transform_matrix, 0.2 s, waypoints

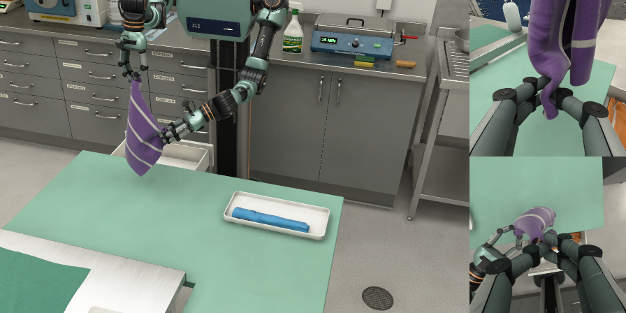R 693 -75 1231, 15 -5 -99, -11 -99 4, 0, tips 0 -6 144, 12 3 147, -12 1 145. L 694 18 1028, 55 -74 -38, -82 -56 -10, 0, tips 0 7 146, 12 -3 147, -12 -5 148. Base. Camera 1994 646 1884, -80 -24 -55, -29 96 1
right matrix: 0.982 -0.106 0.154 0.693 -0.099 -0.994 -0.055 -0.075 0.159 0.038 -0.987 1.231; gripper: 0.000; thumb: 0.000 -0.006 0.144; index: 0.012 0.003 0.147; middle: -0.012 0.001 0.145
left matrix: 0.145 -0.821 0.552 0.694 -0.369 -0.563 -0.740 0.018 0.918 -0.097 -0.384 1.028; gripper: 0.000; thumb: 0.000 0.007 0.146; index: 0.012 -0.003 0.147; middle: -0.012 -0.005 0.148
base: 0.000 0.000 0.000

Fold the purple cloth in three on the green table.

right matrix: 0.986 -0.020 0.165 0.693 -0.012 -0.999 -0.050 -0.079 0.166 0.047 -0.985 1.229; thumb: 0.000 0.017 0.130; index: 0.012 -0.018 0.135; middle: -0.012 -0.015 0.136
left matrix: 0.145 -0.832 0.536 0.694 -0.419 -0.543 -0.728 0.024 0.896 -0.119 -0.427 1.036; thumb: 0.000 -0.021 0.129; index: 0.012 0.018 0.135; middle: -0.012 0.018 0.135
